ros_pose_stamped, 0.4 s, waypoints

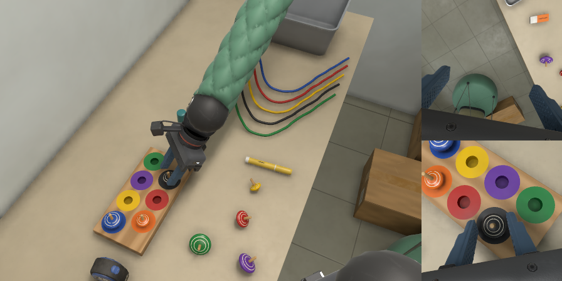R 853 -494 56, 50 0 -87, 0 -100 1, 41. L 779 -19 303, 0 0 -100, 0 -100 0, 110. Camera 941 -3 849, -22 -55 -81, -92 38 -1
right_pose: {position: {x: 0.8534, y: -0.4943, z: 0.0556}, orientation: {x: 0.966, y: 0.001, z: 0.259, w: 0.003}}
right_gripper: {position: 0.0405}
left_pose: {position: {x: 0.7791, y: -0.0192, z: 0.3034}, orientation: {x: -1.000, y: 0.000, z: 0.001, w: 0.001}}
left_gripper: {position: 0.1100}

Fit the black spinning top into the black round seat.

right_pose: {position: {x: 0.8420, y: -0.4903, z: 0.1293}, orientation: {x: 0.966, y: 0.001, z: 0.259, w: 0.003}}
left_pose: {position: {x: 0.7792, y: -0.0193, z: 0.3033}, orientation: {x: -1.000, y: 0.000, z: 0.002, w: 0.001}}
